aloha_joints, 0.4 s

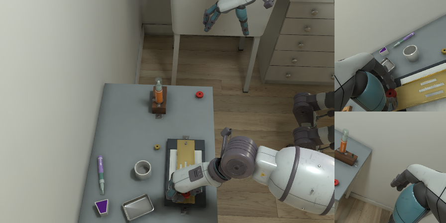R joints 144 27 -85 125 74 -97 96, 598 65 177, 0 0 -100, 100 0 0, 119, tips 21 -14 152, 30 130 154, 6 130 155. L joints 93 98 -56 107 73 -59 38, 635 673 61, 1 0 -100, -93 -37 -1, 18, tips 22 -40 153, 34 -79 154, 9 -78 154. Torso joints 280. Base. Camera 608 1097 1054, 12 -57 -81, -98 -20 0
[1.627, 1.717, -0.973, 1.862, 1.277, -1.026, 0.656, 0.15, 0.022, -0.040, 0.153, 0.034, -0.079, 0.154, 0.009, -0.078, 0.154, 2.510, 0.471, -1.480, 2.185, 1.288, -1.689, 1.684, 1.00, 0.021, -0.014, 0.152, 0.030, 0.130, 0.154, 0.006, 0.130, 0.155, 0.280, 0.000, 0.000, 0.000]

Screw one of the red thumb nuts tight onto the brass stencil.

[1.623, 1.717, -0.977, 1.862, 1.274, -1.018, 0.659, 0.03, 0.023, -0.052, 0.149, 0.033, -0.073, 0.152, 0.009, -0.073, 0.152, 2.510, 0.471, -1.480, 2.185, 1.288, -1.689, 1.684, 1.00, 0.021, -0.014, 0.152, 0.030, 0.130, 0.154, 0.006, 0.130, 0.155, 0.280, 0.000, 0.000, 0.000]
